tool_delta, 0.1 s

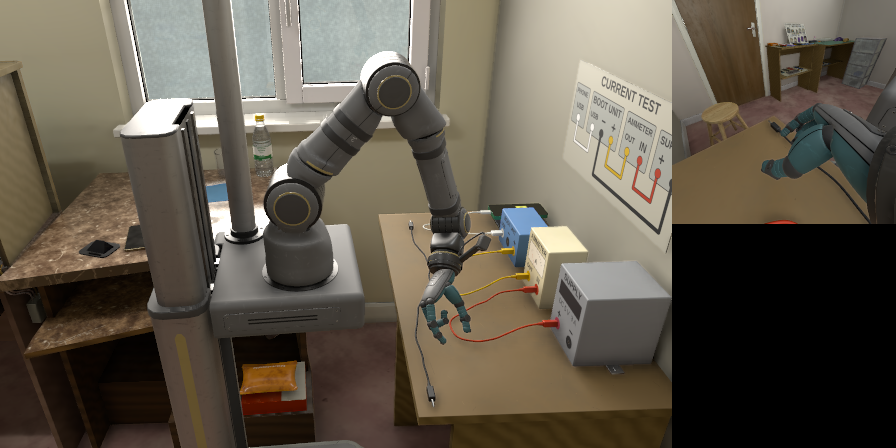R 192 627 762, 37 72 -59, -86 1 -51, 28, tips 13 12 105, 13 67 105, 5 37 63. Base. Camera 693, -1 47 88, 100 3 0

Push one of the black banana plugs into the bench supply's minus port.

R504545519481497517500t500500499m500500500 B500500500
